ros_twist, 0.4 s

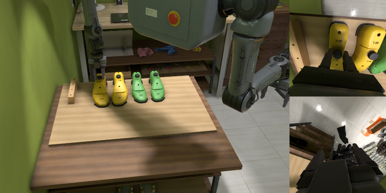R 424 -277 161, 0 0 -100, 0 -100 0, 94. L 69 583 106, 0 0 -100, 68 -73 1, 35. Base. Camera -768 -568 892, 61 57 -55, 68 -73 -1

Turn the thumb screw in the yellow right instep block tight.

right_twist: {linear: {x: 0.000, y: 0.000, z: 0.000}, angular: {x: 0.00, y: 0.00, z: 0.00}}
right_gripper: {position: 0.094}
left_twist: {linear: {x: 0.000, y: 0.001, z: 0.000}, angular: {x: 0.01, y: 0.01, z: 2.08}}
left_gripper: {position: 0.035}
cmd_vel: {linear: {x: 0.000, y: 0.000}, angular: {z: 0.000}}
